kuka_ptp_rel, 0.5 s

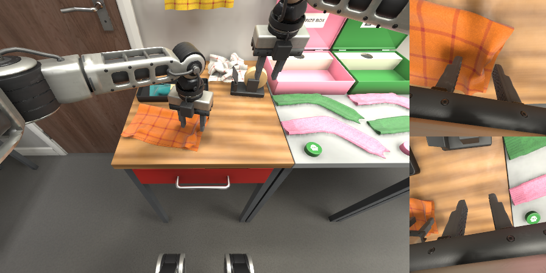R joints 96 32 -93 78 -91 86 47, 554 -168 962, 14 0 -99, 0 -100 0, 36. L joints 79 15 -92 77 -100 83 47, 486 37 831, 0 0 -100, -26 -97 0, 50. Torso joints 383. Base. Head 0 52. Camera 115 0 1249, 62 0 -79, 0 -100 0

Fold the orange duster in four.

R: PTP_REL {A1 -0.01, A2 -0.03, A3 0.00, A4 -0.06, A5 0.00, A6 0.00, A7 -0.03}
L: PTP_REL {A1 2.08, A2 3.71, A3 1.40, A4 1.19, A5 1.75, A6 1.99, A7 -2.16}
